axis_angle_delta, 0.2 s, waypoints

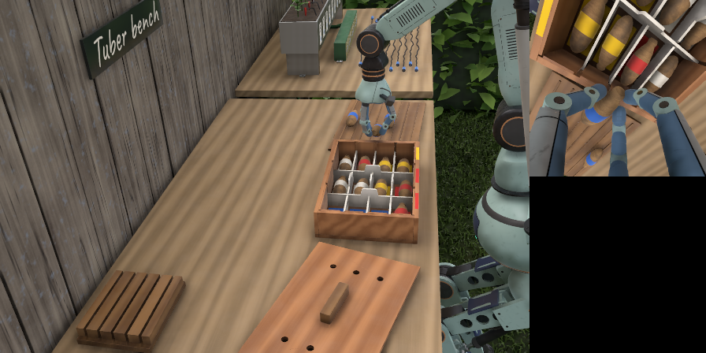R 331 5 121, -1 4 -100, 97 23 0, 22, tips 0 -24 148, 11 9 147, -15 11 147. Base. Camera -30 1434 846, 38 -77 -50, -91 -40 -9

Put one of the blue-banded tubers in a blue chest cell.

position: -0.5 6.3 1.2; rotation: 0.98 0.10 0.15 3.8; gripper: 0.7; thumb: 0.0 1.9 -0.8; index: -0.5 -1.2 -0.5; middle: 0.6 -1.2 -0.5
base: 0.0 0.0 0.0
